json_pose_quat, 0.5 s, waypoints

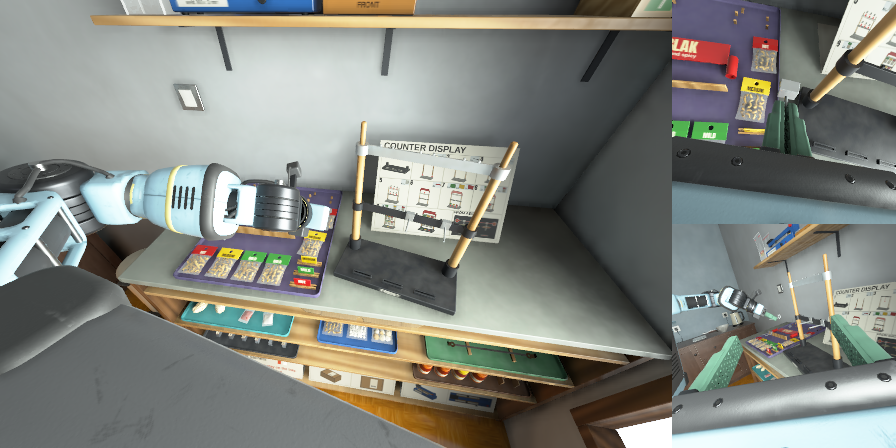R 362 -366 293, 40 90 18, 91 -40 -1, 101. L 514 234 202, 73 4 -68, 7 -100 1, 3. Base. Head 21 42. Camera 112 30 584, 69 26 -67, 35 -94 0
{"right": {"position": [0.362, -0.366, 0.293], "rotation": [0.422, -0.536, -0.347, -0.644], "gripper": 0.101}, "left": {"position": [0.514, 0.234, 0.202], "rotation": [0.007, -0.916, -0.034, -0.399], "gripper": 0.003}, "base": [0.000, 0.000, 0.000], "head": [0.362, 0.734]}

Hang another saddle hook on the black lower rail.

{"right": {"position": [0.362, -0.366, 0.294]}, "left": {"position": [0.565, 0.126, 0.221], "rotation": [-0.010, -0.915, -0.002, -0.404], "gripper": 0.000}}
